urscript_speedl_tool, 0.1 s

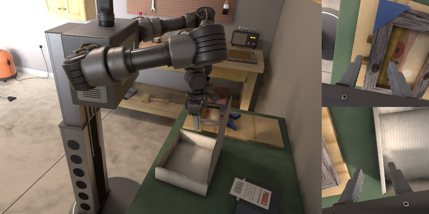R 179 563 832, 16 99 -5, -30 0 -95, 45. L 218 585 1034, 0 100 0, 96 0 -27, 46. Base. Camera 1525, 2 50 86, 100 -4 0

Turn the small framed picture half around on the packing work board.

speedl(in_tool([0.000, 0.000, 0.000, 0.00, 0.00, 0.00]), a=5) # right
rq_move(150) # right
speedl(in_tool([-0.005, 0.003, 0.027, 0.00, 0.00, 0.00]), a=5) # left
rq_move(148) # left
set_base([0.000, 0.000, 0.00])
